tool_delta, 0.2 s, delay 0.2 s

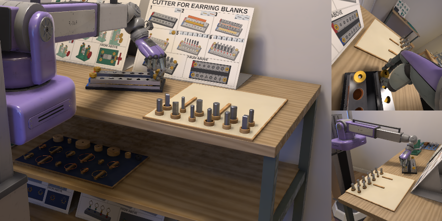R -25 571 1775, 3 100 -1, 73 -3 -68, 17, tips 13 31 122, 25 64 123, 6 63 122, -8 29 65, -17 31 57. Base. Camera 626, 0 37 93, 100 -1 0

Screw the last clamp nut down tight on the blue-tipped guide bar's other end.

R501500499498497561485t507528487i497486496m500486493r500500498l501500501 B500500500
